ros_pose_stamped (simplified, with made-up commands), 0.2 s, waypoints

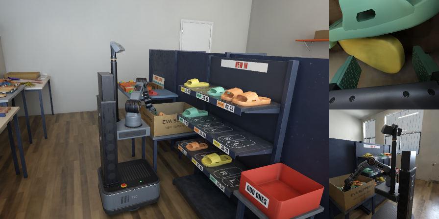R 397 447 648, 31 7 -95, -95 8 -30, 94. Base. Camera -414 -1715 1375, 39 88 -27, 92 -40 3
pose: {position: {x: 0.3975, y: 0.4473, z: 0.6481}, orientation: {x: -0.674, y: 0.721, z: -0.081, w: 0.139}}
gripper: {position: 0.0938}
base: {forward: 0.0000, left: 0.0000, turn_left: 0.000}

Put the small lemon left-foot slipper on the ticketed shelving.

pose: {position: {x: 0.4042, y: 0.4478, z: 0.6310}, orientation: {x: -0.675, y: 0.721, z: -0.083, w: 0.135}}
